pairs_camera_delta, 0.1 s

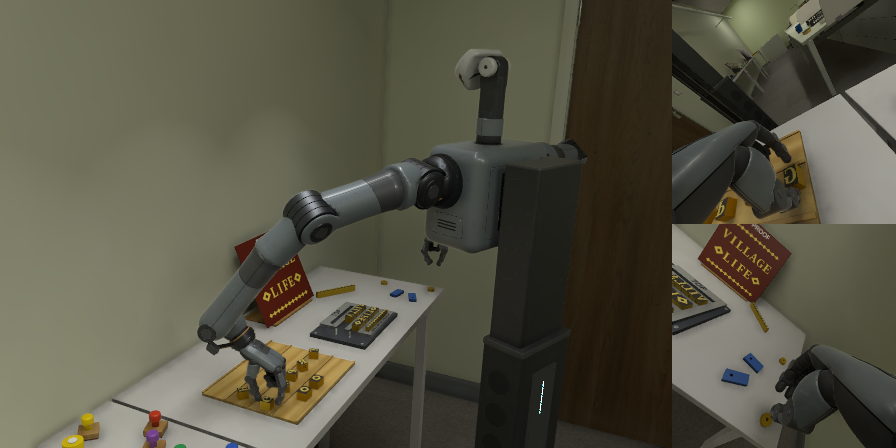R 344 130 2126, -3 96 28, -90 -15 42, 16, tips 17 31 124, 25 63 125, 6 63 125, -13 41 67. L -159 405 1432, 2 97 26, -99 -3 16, 20, tips 17 -21 123, 26 -72 125, 6 -44 75, -13 -40 66. Base. Camera 1613, 2 -96 -27

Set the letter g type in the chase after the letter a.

R: position x=+0 y=+0 z=+0 thumb thumb_x=+0 thumb_y=+0 thumb_z=+0 index index_x=+0 index_y=+0 index_z=+0 middle middle_x=+0 middle_y=+0 middle_z=+0 ring ring_x=+0 ring_y=+0 ring_z=-1 | L: position x=+0 y=+1 z=+0 rotation rx=-0.1 ry=-0.1 rz=+0.1 grip=-1 thumb thumb_x=+0 thumb_y=+0 thumb_z=+0 index index_x=+0 index_y=+0 index_z=+0 middle middle_x=+0 middle_y=+0 middle_z=+0 ring ring_x=+0 ring_y=+0 ring_z=+0 | base forward=+0 left=+0 turn_left=+0.0
